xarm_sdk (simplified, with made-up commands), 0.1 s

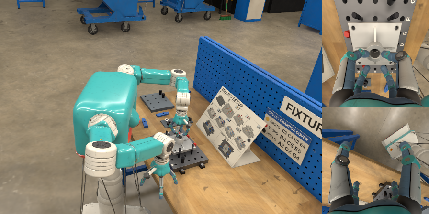R 289 -357 166, -1 0 -100, -17 98 0, 126, tips 0 -73 123, 72 0 123, 0 72 123, -72 0 123. L 378 63 123, 0 -1 -100, -29 -96 1, 41, tips 0 27 123, 27 0 123, 0 -27 123, -27 0 123. Base. Camera 287 -1224 1079, -1 85 -53, 100 5 6
right.set_servo_cartesian([289.1, -357.4, 165.7, 179.9, -0.6, -170.0])
right.set_gripper_position(850)
right.move_thumb(0.0, -72.6, 123.2)
right.move_index(72.4, 0.0, 123.3)
right.move_middle(0.0, 72.4, 123.3)
right.move_ring(-72.4, 0.0, 123.3)
left.set_servo_cartesian([377.5, 62.9, 123.4, 179.6, -0.3, -16.9])
left.set_gripper_position(275)
left.move_thumb(0.0, 26.8, 122.8)
left.move_index(27.0, 0.0, 123.0)
left.move_middle(0.0, -27.4, 122.8)
left.move_ring(-27.2, 0.0, 122.9)
base.move(0.0, 0.0, 0.0)

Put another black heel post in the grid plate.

right.set_servo_cartesian([289.0, -357.3, 166.0, 179.9, -0.5, -170.0])
right.move_thumb(0.0, -72.5, 123.2)
right.move_index(72.3, 0.0, 123.3)
right.move_middle(0.0, 72.3, 123.3)
left.set_servo_cartesian([364.9, 128.0, 123.1, 179.8, 0.0, -16.9])
left.set_gripper_position(273)
left.move_thumb(0.0, 26.4, 122.8)
left.move_index(27.9, 0.0, 123.1)
left.move_middle(0.0, -27.7, 122.8)
left.move_ring(-27.6, 0.0, 123.0)
base.move(-0.1, 0.1, 0.0)
